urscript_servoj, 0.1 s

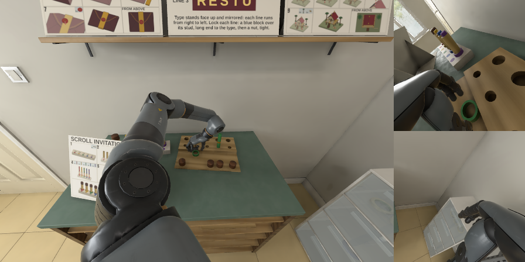R joints 74 83 -41 124 81 -89 59, 543 -205 431, 0 0 -100, 100 0 0, 96, tips 17 -13 122, 29 106 123, 6 107 125, -18 107 121. L joints 68 77 -98 66 -92 91 -33, 460 530 54, -1 1 -100, 81 -59 -1, 50, tips 17 -14 123, 27 -80 125, 6 -80 125, -13 -40 67. Torso joints 666. Base. Head 52 37. Camera 104 68 635, 49 63 -60, 79 -62 0
servoj([1.2894, 1.4417, -0.7134, 2.1633, 1.4158, -1.5465, 1.0322]) # right
rq_move(0) # right
set_thumb([0.017, -0.013, 0.122]) # right
set_index([0.029, 0.106, 0.123]) # right
set_middle([0.006, 0.107, 0.125]) # right
set_ring([-0.018, 0.107, 0.121]) # right
servoj([1.1884, 1.3469, -1.7112, 1.1475, -1.6121, 1.5895, -0.5840]) # left
rq_move(123) # left
set_thumb([0.017, -0.014, 0.123]) # left
set_index([0.027, -0.080, 0.125]) # left
set_middle([0.006, -0.080, 0.125]) # left
set_ring([-0.013, -0.040, 0.067]) # left
set_torso([0.666])
set_base([0.000, 0.000, 0.0000])
set_head([0.9076, 0.6475])

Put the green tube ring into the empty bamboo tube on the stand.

servoj([1.2887, 1.4427, -0.7129, 2.1635, 1.4163, -1.5459, 1.0318]) # right
servoj([1.1525, 1.3118, -1.7131, 1.1013, -1.6109, 1.5526, -0.5916]) # left
rq_move(122) # left
set_thumb([0.017, -0.013, 0.123]) # left
set_ring([-0.013, -0.041, 0.066]) # left
set_base([0.000, 0.000, -0.0004])
